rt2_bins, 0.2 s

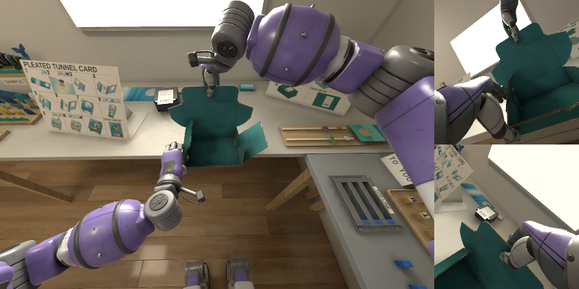R 575 -13 1040, 1 0 -100, 96 28 1, 0, tips 20 46 122, 22 59 127, 6 54 124, -13 49 121. L 432 101 869, 57 -6 -82, -82 -16 -55, 70, tips 15 -4 124, 21 -90 126, 4 -89 125, -12 -90 122. Base. Camera 150 -5 1328, 59 -4 -80, -7 -100 0

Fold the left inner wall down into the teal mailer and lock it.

0 128 128 128 128 128 128 255 128 128 128 128 128 128 128 128 128 128 128 128 139 128 131 128 128 128 109 128 117 127 127 133 128 128 131 127 128 128 128 128 128 128
